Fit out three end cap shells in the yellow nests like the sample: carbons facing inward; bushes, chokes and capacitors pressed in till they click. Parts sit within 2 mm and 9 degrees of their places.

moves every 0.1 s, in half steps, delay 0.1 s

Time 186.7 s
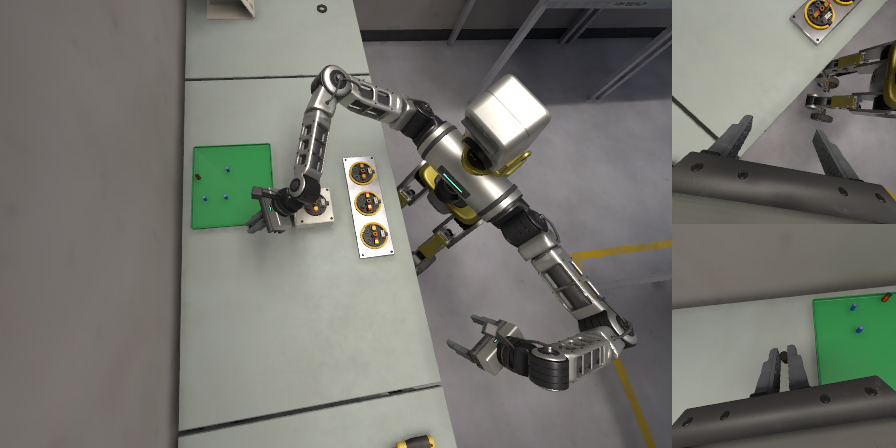C569 R469707318431569477469500595011e516657401 L602697253473591532577500564084e681675252

R621506487501508498500e521470467
R622504492501508498500e525468460
R623504496503508499500e526470458
R623506503503508497500e527474454
R622506506501508496500e530474451
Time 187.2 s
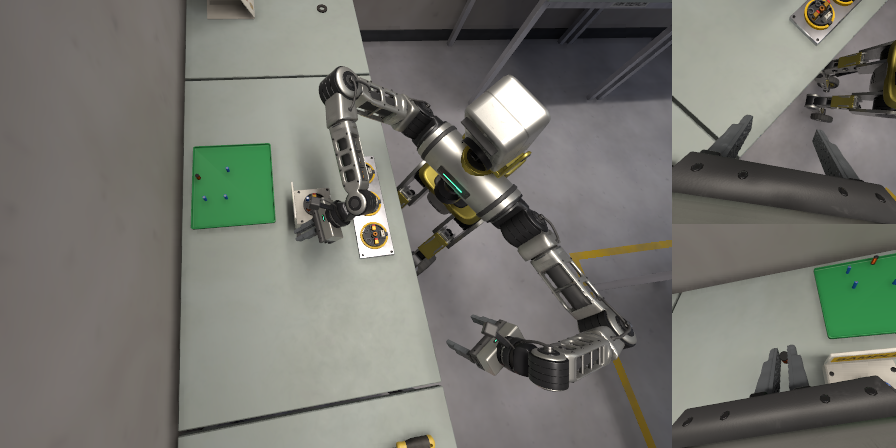C569 R503707315429568482476500597011e522649390 L602697253473591532577500564084e681676252

R622506511501508498500e539470447
R623510515503508499500e549468442
R620518518503508499500e551476438
R614530519503508499500e550488432
R605544520503508497500
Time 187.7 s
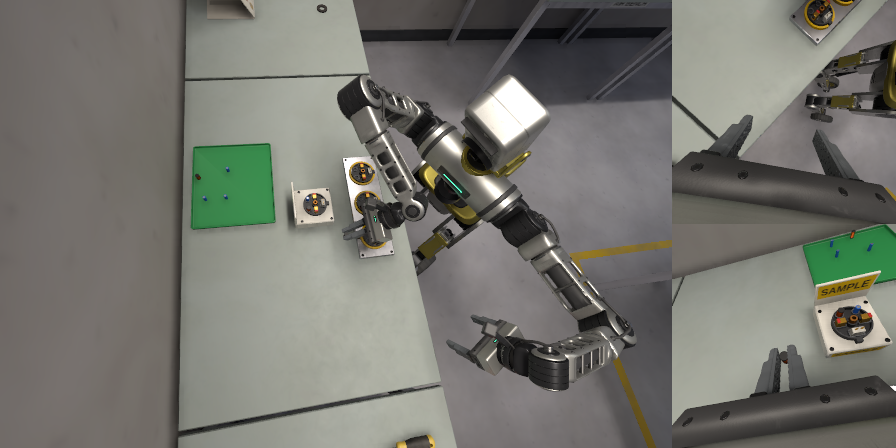C569 R536710319428568487482501598011e534642374 L602697253473591532577500564084e681676252

R579556516
R551558510503504499500
R525546506
R510530503
R502516501
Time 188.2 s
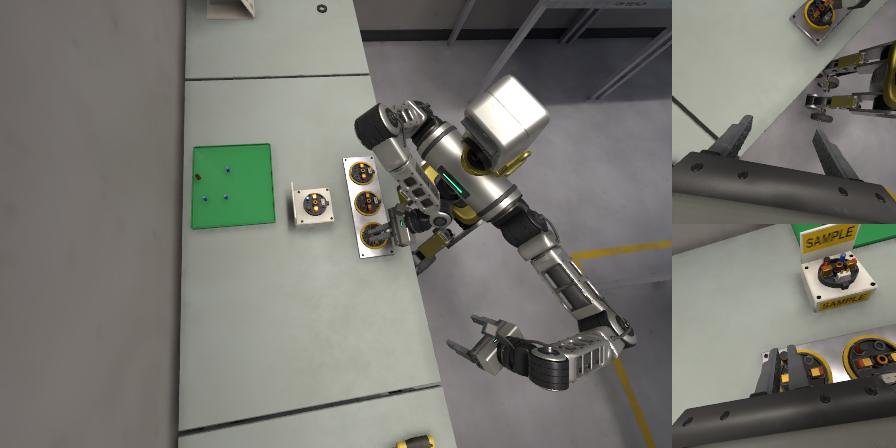C569 R551722321428569490486500599011e541646362 L602697253473591532577500564084e681676252

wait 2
R500500500
hold
R497506501
R497514501
R498520499
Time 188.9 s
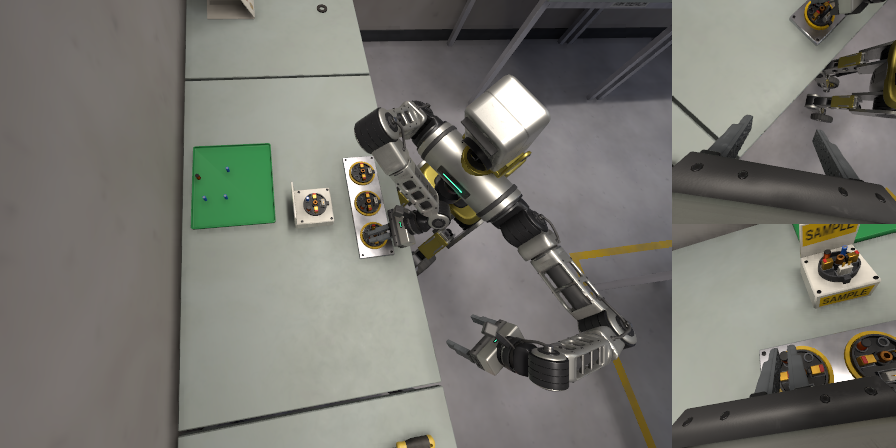C569 R551725322428569490486499599011e541647361 L602697253473591532577500564084e681676252

R500522500
R500522500
R500518500
R500510500
hold
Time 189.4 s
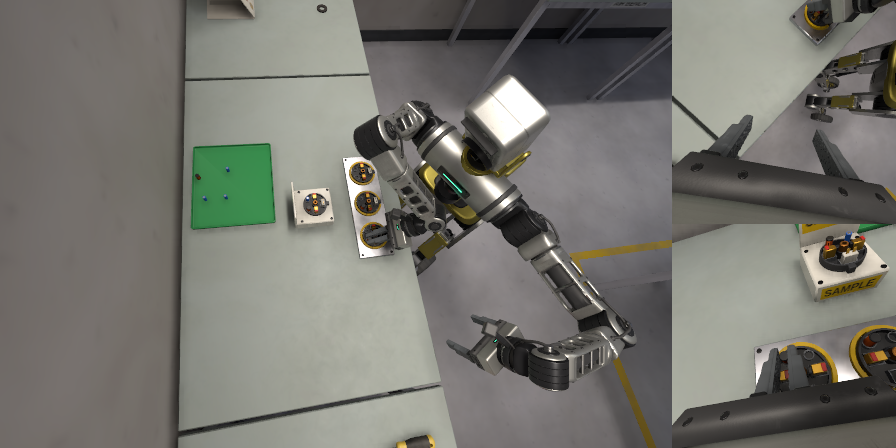C569 R551730321428569490486499599011e541650358 L602697253473591532577500564084e681676252

hold
R500506500
R500510500
R500514500499500497500
R500518500
hold
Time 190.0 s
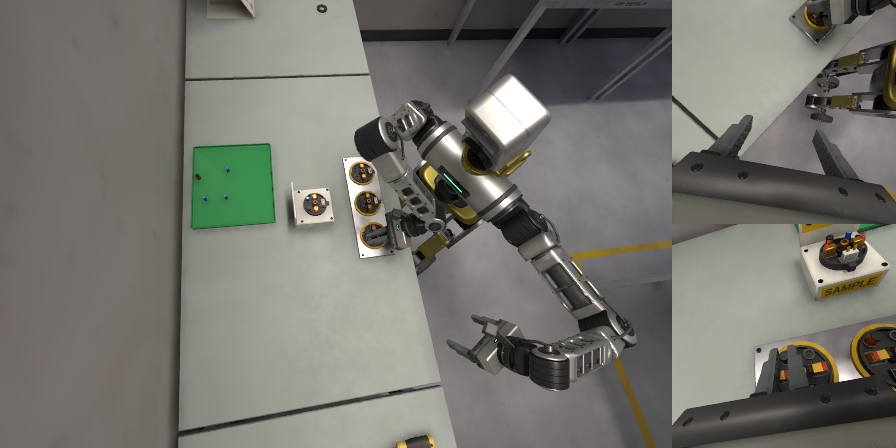C569 R551730321428568490486501599011e541650358 L602697253473591532577500564084e681676252

hold
hold
R499508502
R501502504501498496500
R501500504
R499500502503500499510
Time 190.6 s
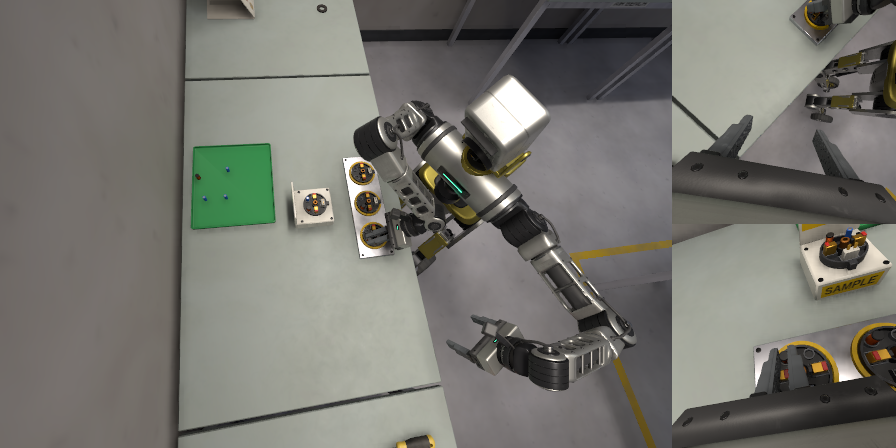C569 R551730322428569489486501599011e540650358 L602697253473591532577500564084e681676252

R500500500503500499505
hold
hold
hold
hold
R500484500
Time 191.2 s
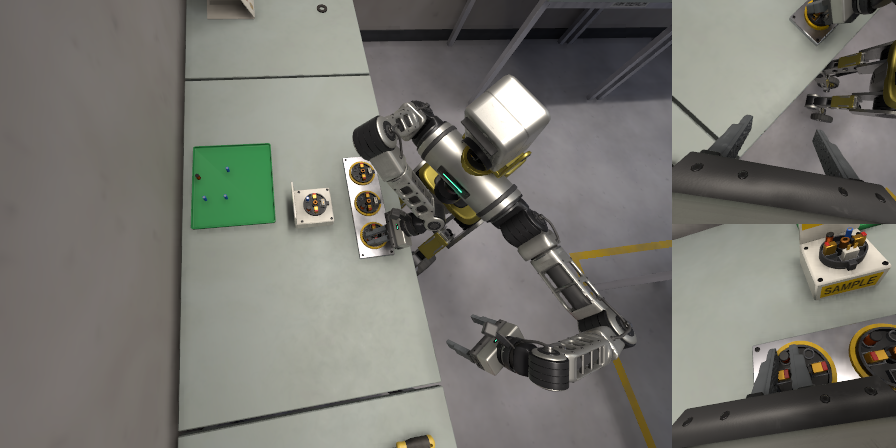C569 R551730322429570490486500599016e540650359 L602697253473591532577500564084e681676252

R497464501
R481438509
R458418514500500500514e474454576
R430418524e458460600
R406430534501498498500e447478617
